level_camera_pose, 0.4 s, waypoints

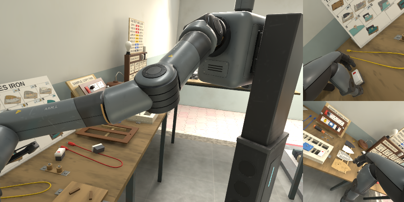R 227 232 1361, 1 100 -1, -88 2 47, 96, tips 17 -13 122, 29 106 123, 6 107 125, -18 107 121. L -389 417 393, 1 100 0, 93 0 -36, 61, tips 17 -6 124, 27 -84 125, 6 -83 125, -13 -40 67. Base. Camera 463, 2 30 95, 100 -6 0
R557558590501600499412502547096t500500500i500500500m500500500r500500500 L403604348501600500593500464061t500500500i500500500m500500500r500500500 B500500500

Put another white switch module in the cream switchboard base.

L403608348501600500593500463051t500495500i500505500m500508500
